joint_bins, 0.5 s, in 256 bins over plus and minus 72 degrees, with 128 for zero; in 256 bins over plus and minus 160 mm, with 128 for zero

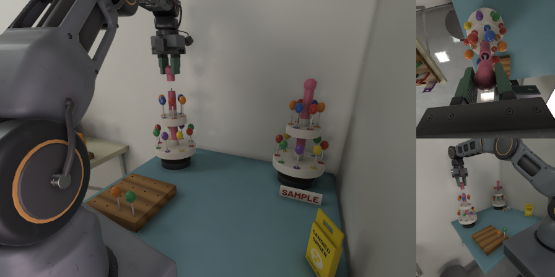R joints -26 40 51 0 90 -162, 567 246 343, 0 0 -100, 14 -99 0, 31. Torso joints 513. Base. Camera 20 -264 385, 78 52 -36, 55 -84 -1

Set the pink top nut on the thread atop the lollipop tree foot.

128 127 133 128 124 128 61 128 128 128 128
